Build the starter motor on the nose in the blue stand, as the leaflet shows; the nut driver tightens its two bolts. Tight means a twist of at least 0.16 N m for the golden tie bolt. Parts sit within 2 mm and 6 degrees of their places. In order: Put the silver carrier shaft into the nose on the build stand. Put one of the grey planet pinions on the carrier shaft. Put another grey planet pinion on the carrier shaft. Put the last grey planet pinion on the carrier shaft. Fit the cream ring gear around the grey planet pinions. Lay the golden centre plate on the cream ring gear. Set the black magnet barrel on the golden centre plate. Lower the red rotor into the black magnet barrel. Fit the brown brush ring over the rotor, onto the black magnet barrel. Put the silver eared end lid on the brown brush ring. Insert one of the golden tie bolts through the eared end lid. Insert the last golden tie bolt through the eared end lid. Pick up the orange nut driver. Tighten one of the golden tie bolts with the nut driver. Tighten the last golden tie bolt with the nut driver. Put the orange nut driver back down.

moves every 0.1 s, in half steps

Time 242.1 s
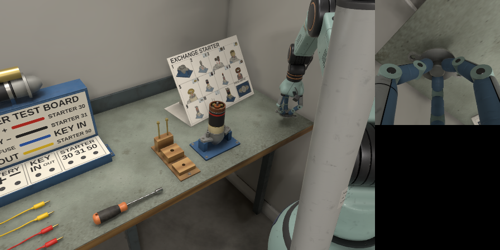C536 R603671508500600501419500559016t500484646i513508646m485509646e591556440

R432424467500468500500
R425424465498464499500
R423430465498466499500
R419434463498466501500
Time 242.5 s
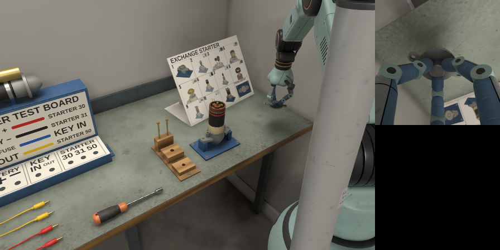C536 R586654499501600501406500534015t500484646i513507646m485509646e582541431

R419436463498466501500
R417438463500466500500
R414438460500466500500
R414442460498466501500
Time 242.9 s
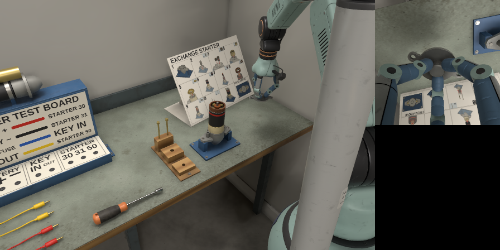C536 R567640490501600501400501508015t500484646i513507646m486509646e573529421

R414444460498466501500
R410448459498466499500
R410452459500468500500
R410456459499468502500
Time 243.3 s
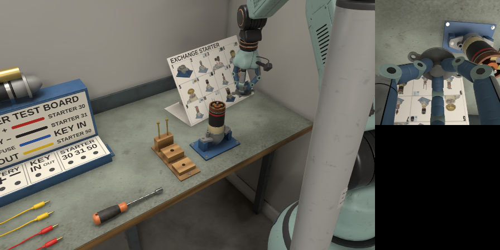C536 R550630482501600501401501486015t500484646i513507646m486509646e566522411

R412462459498468501500
R418474461498470499500
R425486465500474500500
R442506472499478502500
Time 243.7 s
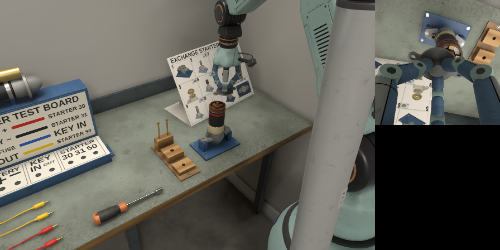C536 R531625473501600501407501462015t500484646i513507646m486509646e560519404

R458524481499482502500
R478530491500488500500
R492528498500494500500
R498518499499496502500
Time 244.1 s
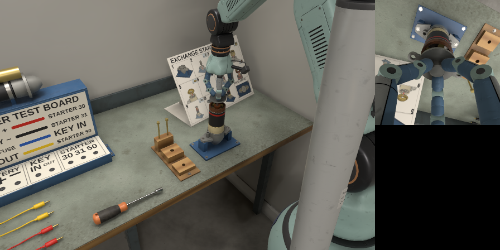C536 R527631471501600501411501455015t500484646i513507646m486509646e557521405

hold
hold
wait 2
R502502501
R501504502502498501500
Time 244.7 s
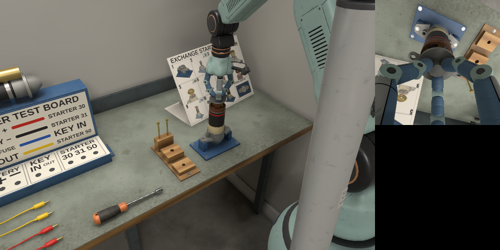C536 R527631471500600501411500454015t500484646i513507646m486509646e557521406

R500508500
R500510500i482490489
R500510500
R500510500
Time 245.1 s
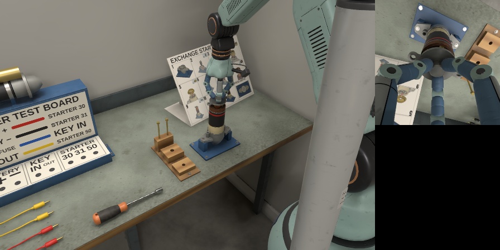C536 R527633471500600501411500454015t500484646i513508646m485509646e557521406

R500510500
R500510500
R500510500
R500508500
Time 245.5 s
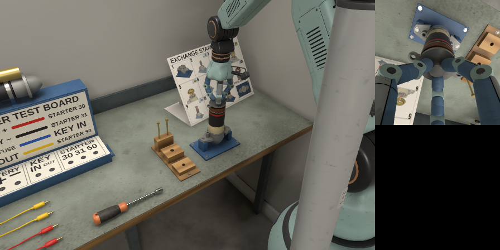C536 R527635471500600501411500454015t500484646i513508646m485509646e556522407

R500508500
R500508500
hold
hold
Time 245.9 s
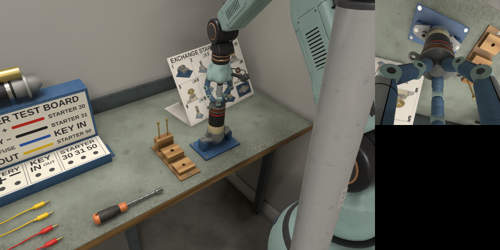C536 R527637471500600501411500454015t500484646i513508646m486509646e556523408

hold
R500498500t500511495i487493493m514491492
R500496500t500504499i495497498m505497498
R500490500t500499500i501500500m499501500
R500486500t500497500i502501500m498502500
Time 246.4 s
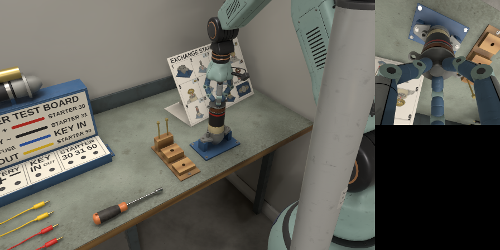C536 R527635471500600501411500454019t500483646i515508646m484510646e556522407

R500480500
R500474500
R498472499502502501500i502501500
R492474498506504502500t500499500i503502500m499500500
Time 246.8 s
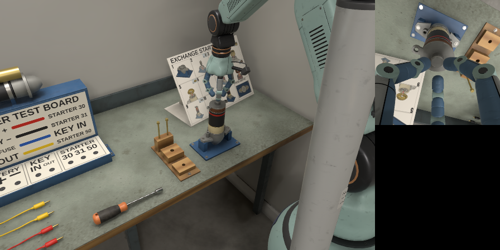C536 R526630471499600503411501455022t500481646i516509646m483510646e557520405

R480476496514506508500
R466482494521506513500t500498500
R455488491525508516500
R443496489525512520500
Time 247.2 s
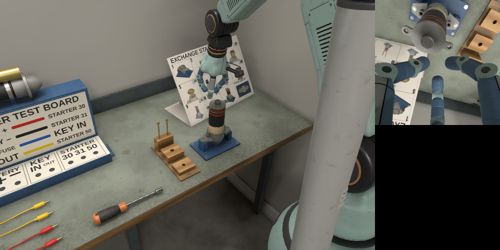C536 R518627470490598519409498460025t500479646i518510646m482510646e558516398

R432506490525514522500
R422512489520514523500
R410520488509514519500
R403526488496516513500
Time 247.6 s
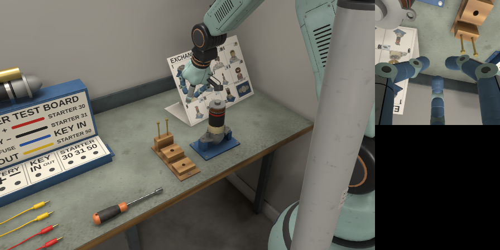C536 R500630468479593530405489470026t500479646i518511646m482510646e554516395

R400532491487518509500
R407536491482516503500
R421538493479514494500
R437534496475512486500
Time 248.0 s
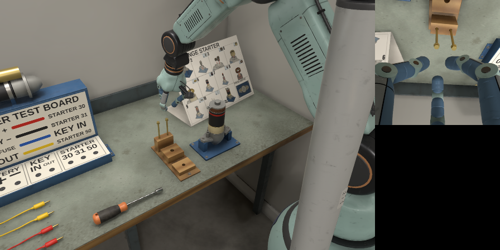C536 R481637466484597520402487483026t500479646i518511646m482510646e542525402

R451532498475510484500
R461530497477508485500
R473526498483506487500
R482524499484506489500
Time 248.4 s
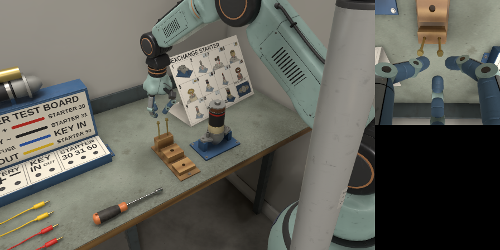C536 R474643465496600505401497490026t500479646i518511646m482510646e531538408

R490522499488504490500
R496518501493504494500
R498510499497502497500
hold
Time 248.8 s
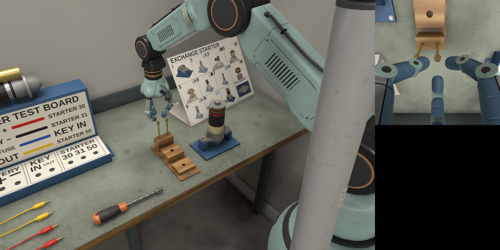C536 R473646465501600500400501493026t500479646i518511646m482510646e528544411

hold
hold
R500510500
R502522501
R502526501501500502500
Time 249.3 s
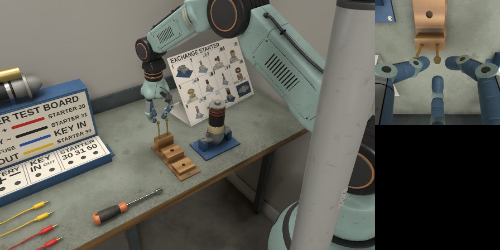C536 R473649465501600500400500493026t500479646i518511646m482510646e527545412

R502524501
R501520498500500500500
R500514500
R499506502
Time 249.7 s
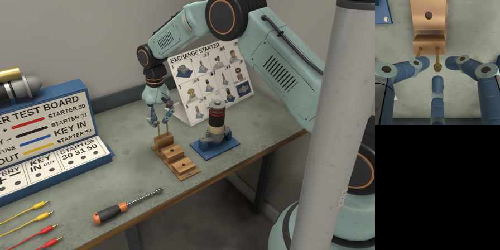C536 R473653465500600500400500493026t500479646i518511646m482510646e527547413

R500502500
hold
hold
Rt500504500i497498500m503498500
hold
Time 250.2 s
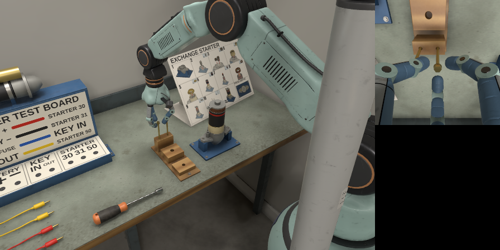C536 R473653465500600500400500493024t500479646i518510646m483510646e527547413

Rt500504500i497498500m503498500
Rt500504500i496498500m503498500
Rt500504500m503498500
Rt500504500i496498500m503498500
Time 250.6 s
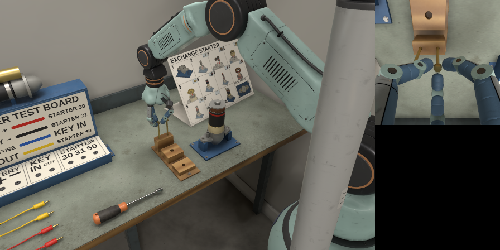C536 R473653465500600500400500493016t500484646i514508646m486508646e527547413

Rt500504500i496498500m504498500
Rt500504500i496498500m504498500
Rt500504500i496498500m504498500
Rt500501500i499499500m501499500
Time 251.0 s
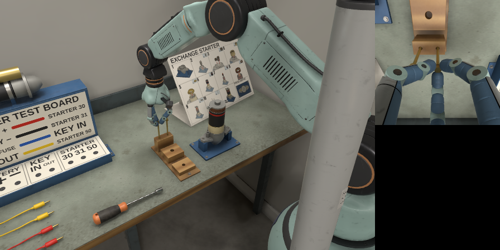C536 R473653465500600500400500493007t500489647i510506647m490506647e527547413

Rt500504498i493496496m507496496
Rt500509494i487492491m513492491
R500498500t500512493i484491489m516491489
R500484500m515492490
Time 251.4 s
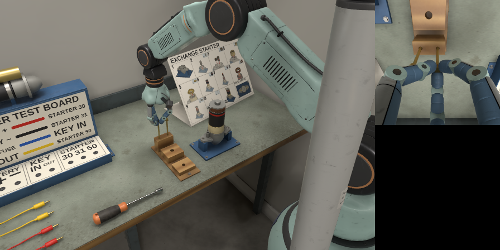C536 R473653465500600500400500493004t500490646i509505646m491505646e527547413

R500464500i486492491m514492491
R500442500
R502426499
R517416491500494500500
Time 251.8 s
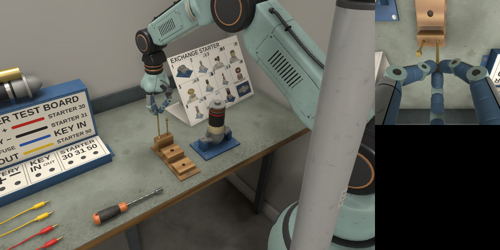C536 R474639464500600500400500492004t500490646i509505646m491505646e529541410

R535412479500488500500
R553414470500484500500
R565426465498484499500
R573430465499484498500
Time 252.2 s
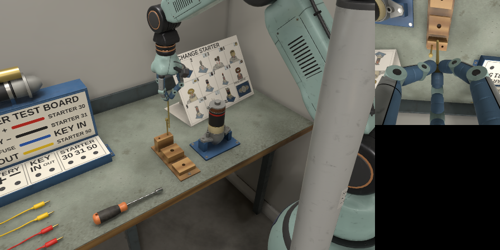C536 R486622458499600500402499481004t500490646i509505646m491505646e540526402

R576434468499484498500
R582436476501484498500
R586438486500484500500
R585440500498484499500
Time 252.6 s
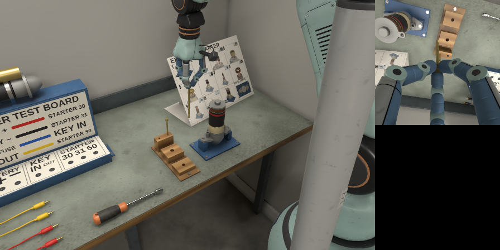C536 R502610453499600501405499470004t500490646i509505646m491505646e553514392

R585442517499484498500
R583448535499484498500
R579456549499486498500
R575466562501486498500
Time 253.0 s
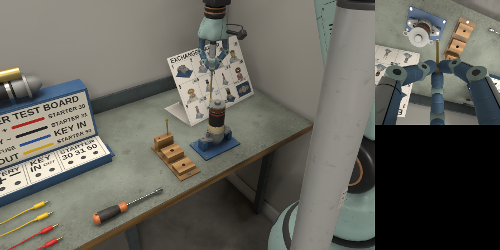C536 R522597462499600500409500458004t500490646i509505646m491505646e562511389

R569476569501484498500
R558494565501486498500
R546510557501488498500
R530528538500490500500
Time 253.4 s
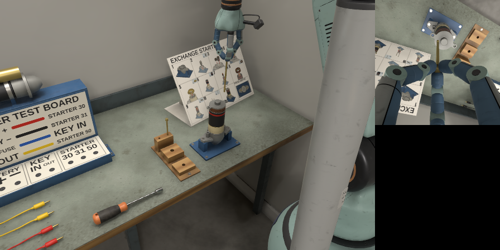C536 R533597475500600500414500449004t500490646i509505646m491505646e564513396

R517540522500494500500
R508540509
R502530501
R500514500
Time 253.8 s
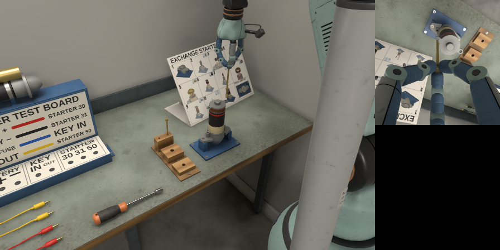C536 R535605477500600500415500447004t500490646i509505646m491505646e564515400

hold
R500500500
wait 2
R498504499502498501500
R498510499
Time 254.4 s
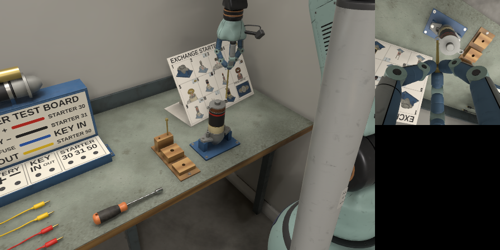C536 R535605477500600500415500447004t500490646i509505646m491505646e563515400

R500510500
R500508500
R500506500
R500506500
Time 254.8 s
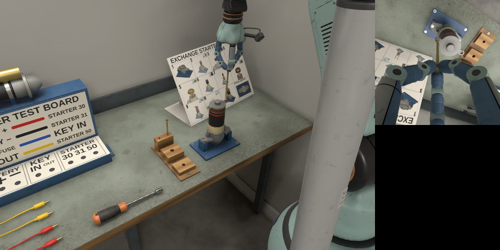C536 R534607477500600501415500447004t500490646i509505646m491505646e563516400

R500508500
R500508500
hold
hold
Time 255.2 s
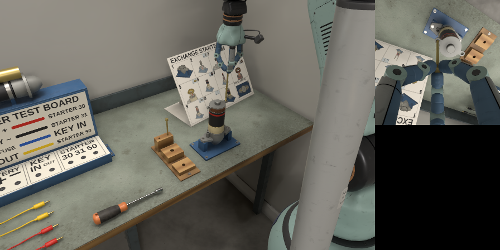C536 R534608477500600501415500447004t500490646i509505646m491505646e563516401

hold
hold
R500518500
R500536500
R500552500
